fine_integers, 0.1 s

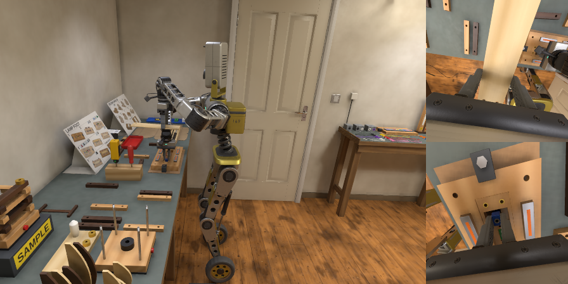R 351 45 48, 0 0 -100, 100 -7 0, 15. L 340 270 341, 0 1 -100, -15 -99 -1, 57. Base. Camera 228 1566 742, -10 -93 -35, -99 9 5
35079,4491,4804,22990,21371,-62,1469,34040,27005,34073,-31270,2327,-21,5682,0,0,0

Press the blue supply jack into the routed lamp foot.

35089,4452,4722,23016,21340,-45,714,34029,27017,34076,-31271,2325,-32,4648,-15,4,-1
